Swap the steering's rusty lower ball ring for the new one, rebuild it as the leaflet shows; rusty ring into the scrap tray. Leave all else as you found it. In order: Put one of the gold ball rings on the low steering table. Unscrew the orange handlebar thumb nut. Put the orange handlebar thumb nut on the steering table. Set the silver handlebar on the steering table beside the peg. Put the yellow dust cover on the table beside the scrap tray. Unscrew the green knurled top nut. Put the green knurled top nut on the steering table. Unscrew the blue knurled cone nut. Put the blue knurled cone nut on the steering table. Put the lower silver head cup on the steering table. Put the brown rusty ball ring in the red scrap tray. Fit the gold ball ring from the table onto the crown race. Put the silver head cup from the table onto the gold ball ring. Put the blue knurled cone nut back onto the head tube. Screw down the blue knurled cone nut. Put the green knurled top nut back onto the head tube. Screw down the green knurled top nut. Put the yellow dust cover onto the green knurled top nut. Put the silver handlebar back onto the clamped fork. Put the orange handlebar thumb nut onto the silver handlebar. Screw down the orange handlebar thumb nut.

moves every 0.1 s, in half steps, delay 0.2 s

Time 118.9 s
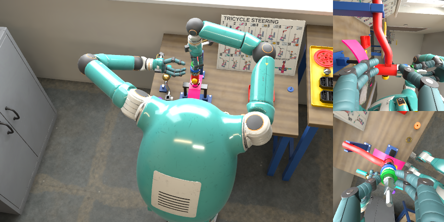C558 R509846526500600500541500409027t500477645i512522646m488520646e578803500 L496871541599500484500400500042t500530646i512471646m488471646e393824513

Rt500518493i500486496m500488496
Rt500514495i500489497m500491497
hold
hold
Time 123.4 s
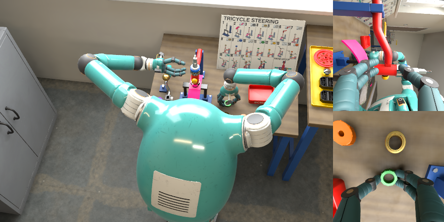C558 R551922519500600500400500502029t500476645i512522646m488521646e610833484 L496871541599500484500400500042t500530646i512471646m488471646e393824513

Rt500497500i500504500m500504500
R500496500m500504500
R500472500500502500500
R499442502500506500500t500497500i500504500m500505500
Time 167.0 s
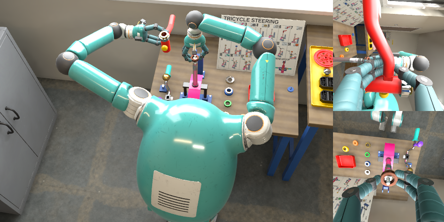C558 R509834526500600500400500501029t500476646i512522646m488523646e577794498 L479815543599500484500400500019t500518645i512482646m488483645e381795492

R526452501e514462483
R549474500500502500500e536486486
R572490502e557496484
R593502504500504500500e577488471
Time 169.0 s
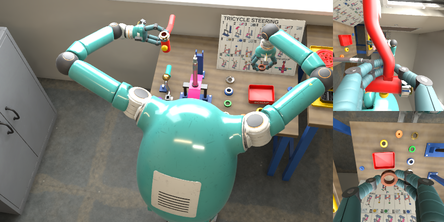C558 R589865529500600500400500509029t500476646i512522646m488523646e629803466 L479815543599500484500400500019t500518645i512482646m488483645e381795492

R514606500501502498500
R514606500500504500500
R514604500
R513588499
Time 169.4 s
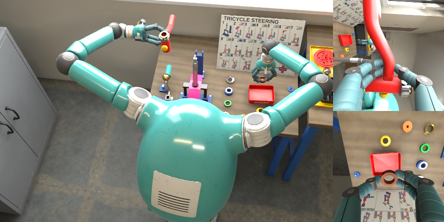C558 R593889529501600500401501511029t500476646i512522646m488523646e630815466 L479815543599500484500400500019t500518645i512482646m488483645e381795492

R508564499e496526502
R503534500
hold
hold
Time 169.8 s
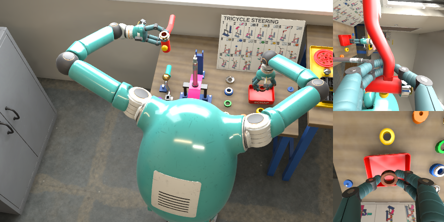C558 R595906529500600499401500512029t500476646i512522646m488523646e629824466 L479815543599500484500400500019t500518645i512482646m488483645e381795492

R501498498
hold
hold
hold
R490522503500498500500
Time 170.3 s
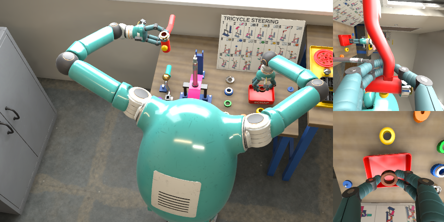C558 R595906529500600500401500512029t500476646i512522646m488523646e629824467 L479815543599500484500400500019t500518645i512482646m488483645e381795492

R483544507500496500500
R487552505500496500500
R496548502
R498540499
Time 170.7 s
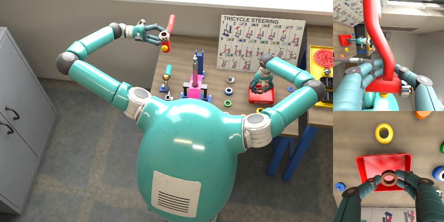C558 R593913530500600499401500510029t500476646i512522646m488523646e627827468 L479815543599500484500400500019t500518645i512482646m488483645e381795492

R500528500t500509497i500498500
R500516500
hold
hold
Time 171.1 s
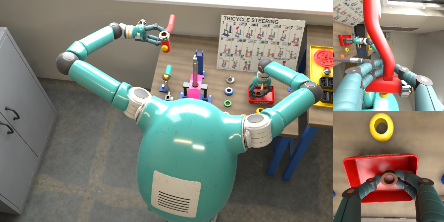C558 R592921530500600500400500510029t500477645i512522646m488523647e625832469 L479815543599500484500400500019t500518645i512482646m488483645e381795492

hold
Rt500506498m500493498
R500500500500502500500t500502500i500499500m500498500
Rt500499500i500501500m500501500
R500500500500498500500t500498500i500502500m500502500
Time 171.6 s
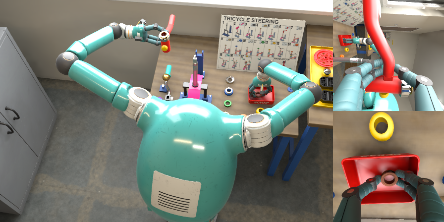C558 R592921530500600500400500510029t500477645i512523646m488523647e625833469 L479815543599500484500400500019t500518645i512482646m488483645e381795492

Rt500497500i500504500m500503500
R500494500m500503500
R500470500m500503500
R498444499t500497500i500503500m500503500e510464497
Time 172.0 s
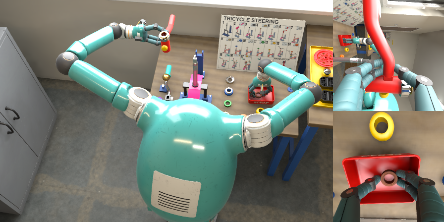C558 R592921530500600500400500509035t500474646i512525646m488525647e625833469 L479815543599500484500400500019t500518645i512482646m488483645e381795492

R491438496t500497500
R481446489
R461466475500498500500i500501500
R444482461
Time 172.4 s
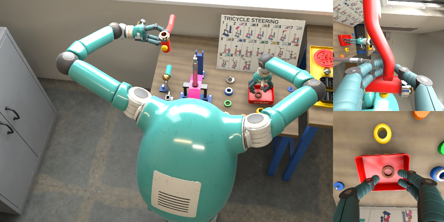C558 R591909530500600500400500509041t500471646i512528646m488529647e627827469 L479815543599500484500400500019t500518645i512482646m488483645e381795493

R425494450500496500500
R412500444
R407502437499496502500e485508519
R407502437499494502500e481508523
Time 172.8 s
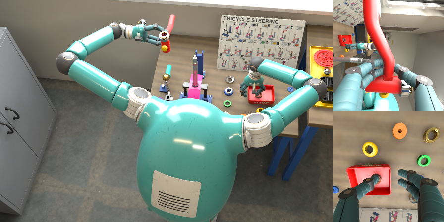C558 R577906520500600501400500507042t500470646i512529647m488529647e628825468 L479815543599500484500400500019t500518645i512482646m488483645e381795493

R408502440
R411502443500496500500
R428504452500496500500
R451508466
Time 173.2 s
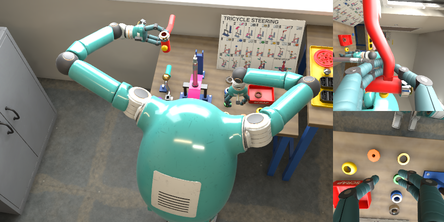C558 R557906507500600500400500504042t500470646i512529647m488529647e623828473 L479815543599500484500400500019t500518645i512482646m488483645e381795493

R474520482499498502500
R490528493
R498520499
hold
